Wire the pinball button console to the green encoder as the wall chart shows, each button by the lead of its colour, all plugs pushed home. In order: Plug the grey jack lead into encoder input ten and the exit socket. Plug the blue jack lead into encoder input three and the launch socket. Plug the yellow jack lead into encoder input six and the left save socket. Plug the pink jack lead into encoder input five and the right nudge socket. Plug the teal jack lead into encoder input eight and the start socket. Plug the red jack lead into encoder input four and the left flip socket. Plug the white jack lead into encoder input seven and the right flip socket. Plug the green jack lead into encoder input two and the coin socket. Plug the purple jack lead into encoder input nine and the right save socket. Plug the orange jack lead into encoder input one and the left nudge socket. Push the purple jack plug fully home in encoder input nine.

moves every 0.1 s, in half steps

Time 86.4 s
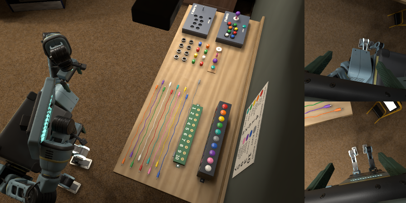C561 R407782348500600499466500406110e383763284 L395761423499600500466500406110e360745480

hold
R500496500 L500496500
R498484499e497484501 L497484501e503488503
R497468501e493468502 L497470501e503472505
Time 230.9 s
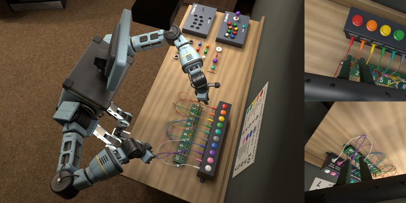C561 R498802340543589515437518576020e407763295 L577812425536593490476499403020e526752501

L446424559499478504500e474450557
L443428562499478504500
L440438565501476504500
L434458571501474504500
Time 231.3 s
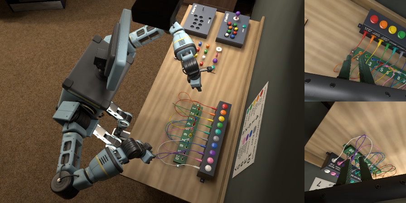C561 R498802340543589515437518576020e407763295 L564796439535593495492498400020e520742514

L431480575499472504500e479504569
L431512575499472504500e484524572
L434540571499474504500e490542566
L446544559499478502500e491538556
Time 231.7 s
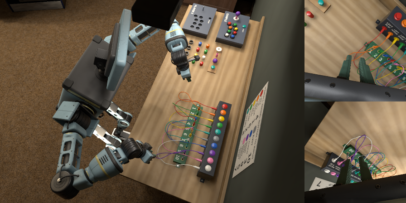C561 R498802340543589515437518576020e407763295 L549797455534594501512497401020e516746529

L459538544499484502500
L476522524501492503500
hold
hold
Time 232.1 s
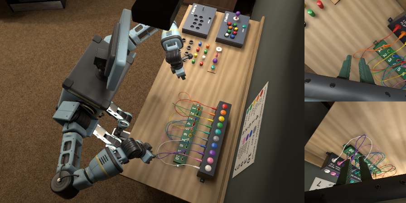C561 R498802340543589515437518576020e407763295 L543802461533594504519497402020e514750535

hold
R530506511503510503500
R560514521505520506500
R585520531506528508500
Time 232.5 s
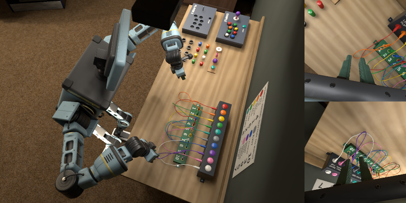C561 R505804343542590514442515580020e415760296 L543802461533594504519498402020e514749535

R594522534507532511500e607472533
R596522534507532511500e608476542
R597520537508532509500e608484550
R597522537508532509500e600494554
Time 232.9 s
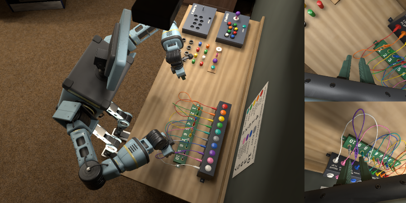C561 R523808349538592509460507591020e439756305 L544802461533594504519498402020e514749535

R592526533506532508500e595500559
R574538523505526506500e574508550
R552548514503516503500
R530558503501510503500
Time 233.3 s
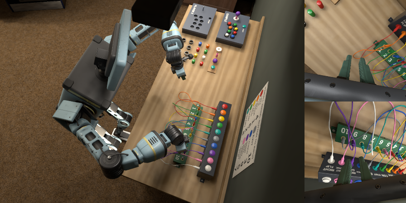C561 R542817356534594506480501598020e456758316 L544803461532595504519498402020e515750535

R518556497
R510552495500502500500
R508538496
R503520499
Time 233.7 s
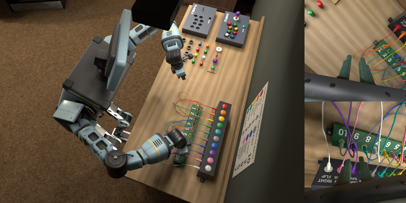C561 R545827355533594505483501599020e459763317 L544802461533594504519498402020e514750535

R500506500
hold
hold
R498506499
R498510499502500501496
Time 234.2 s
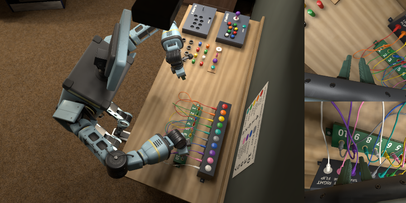C561 R545829355533594505483501599020e459764317 L544802461532594504519498402020e514750535

R498514499
R499514497
R498518499
R498518499
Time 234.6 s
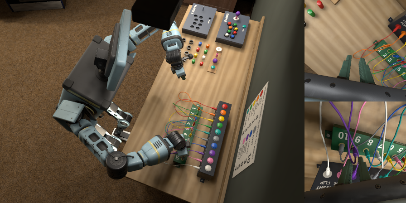C561 R545832355533594506483500599016e459766317 L544802461532594504519498402020e514750535

R500518500
R500518500
R500520500
R500520500
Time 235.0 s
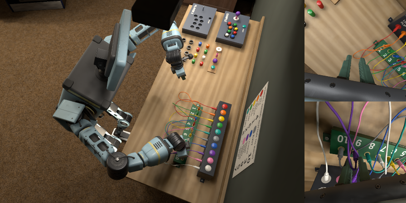C561 R545836355533594506483500599016e459768317 L544802461532594504519498402020e514750535

R500516500
R500512500
R500508500
hold
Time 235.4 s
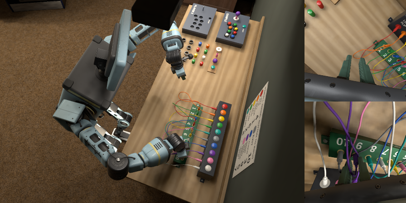C561 R545839355533594506483500599016e460769317 L544802461532594504519498402020e514750535

R499500502
R499500502500500500484
hold
R501500498
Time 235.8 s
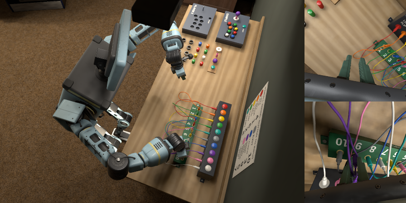C561 R545839355533594506483500599011e460769317 L543802461532594504519498402020e514750535

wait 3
R501496498
R501492498
R501486498
R501482498
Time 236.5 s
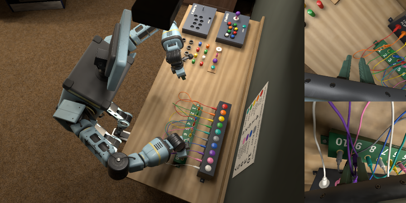C561 R545839355533594506483500598011e460769317 L544803461532595504519498402020e514750535

R501480498
R501476498
hold
hold
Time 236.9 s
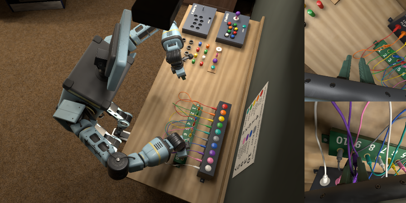C561 R545837355533594506483499598011e459768317 L544802461533594504519498402020e514750535

hold
hold
hold
hold
R499500502
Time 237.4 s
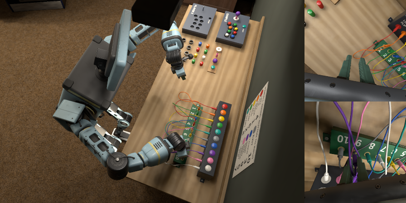C561 R545836355533594506483500599011e459768317 L544802461532594504519498402020e514750535

R499500504
hold
hold
hold
R497500497
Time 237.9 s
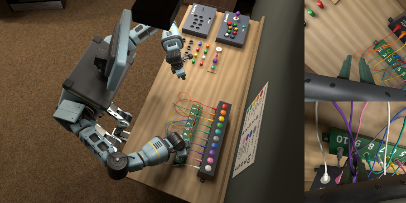C561 R544836356533594506483500599011e459768317 L544802461532594504519498402020e514750535

R493502496
R489502495
R487500494
R487500494
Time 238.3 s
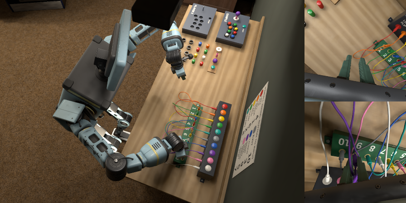C561 R542836354533594506483500599011e458767315 L544802461532594504519498402020e514750535

R490500497
R499500502
R507500504e508490509
R511500505e511490512
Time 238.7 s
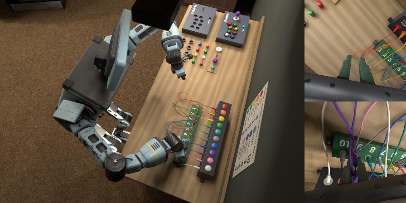C561 R542836354533594506483500599011e457767315 L543802461533594504519498402020e514750535

R513498504e510498509
R511500504e508504507
R510500503e508504507
hold
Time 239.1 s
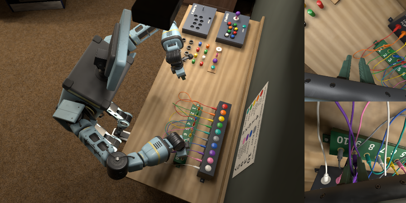C561 R544836355533594506483500599011e459767317 L544802461532594504519498402020e514749535

hold
hold
hold
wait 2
R500502500
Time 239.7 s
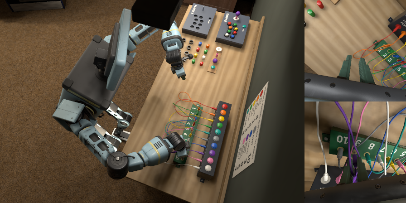C561 R545836355533594506483500599011e459767317 L543802461532594504519498402020e514749535

R500506500
R500512500
R500514500
R500520500
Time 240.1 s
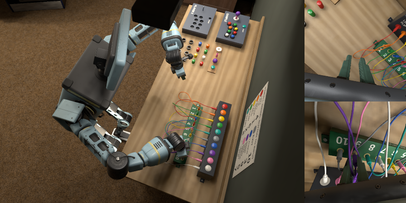C561 R544838355534594506483500599011e460768317 L543802461533594504519498402020e514749535

R500526500
R500526500
R500530500
hold
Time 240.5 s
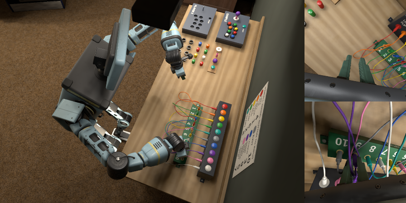C561 R545840356534594506483500599011e460769317 L543802461533594504519498402020e514749535

hold
R498510499
R498500499
R498498499
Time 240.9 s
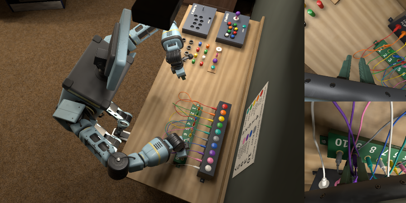C561 R545840356534594506483500599011e460769317 L544803461532595504519498402020e514749535

hold
hold
hold
R500498500500500500510 L508504521500500500503
R498494499500500500507 L517506545500500500505
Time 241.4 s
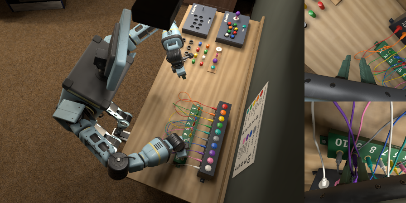C561 R545840355534594506483500599019e460769317 L545803464532594504519498402025e514750536

R498472499 L522508563
R497448503 L524510570
R495428503 L525510573
R493418502499500502503 L527510573500498500505
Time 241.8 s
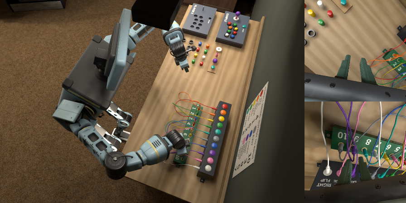C561 R544827356534594506483500599019e458764316 L550805479533594504519497402030e508757548

R489414501 L528508572
R482416497500500500504e476454495 L528508572500500500503
R459426485 L528510572e465526537
R433440473500500500506 L526510571502500501503e466524535
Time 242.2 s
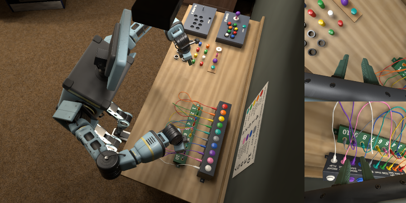C561 R537810354534594505483500599030e452755314 L557807495533595504520497402036e500764557

R417450464 L526508571
R410462459499500502506 L526508571
R408466461 L527508573
R409468461500500500503 L526510571500500500504
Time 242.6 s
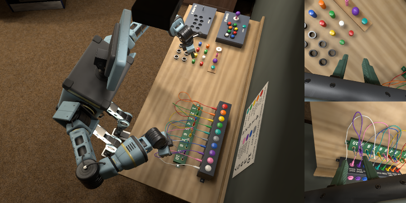C561 R517801345534594505483501599040e434752304 L563809511532595504520497402040e494770563

R423472465 L521508559
R441480473 L515506545
R469490486 L511504524
hold
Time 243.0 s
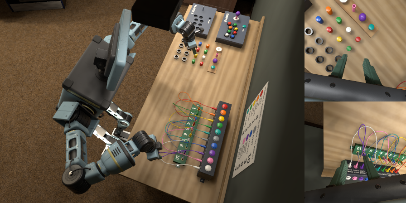C561 R507797341534594505483500599040e421754299 L566810519532595504520497402040e490773566

L502500501
hold
R498500499
hold
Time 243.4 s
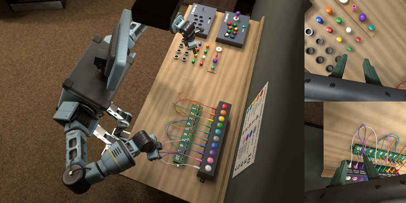C561 R507797341534594505483500599040e421754299 L566810519532594504520497402040e490773566

hold
hold
hold
hold
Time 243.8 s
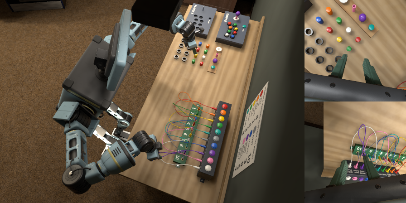C561 R507797341534594505483500599040e421754299 L566810519532594504520497402040e490773566

hold
hold
hold
hold
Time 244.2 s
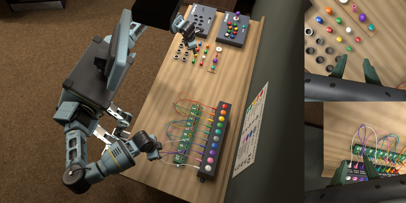C561 R507797340534594505483500599040e421754299 L566810519532594504520497402040e490773566

done
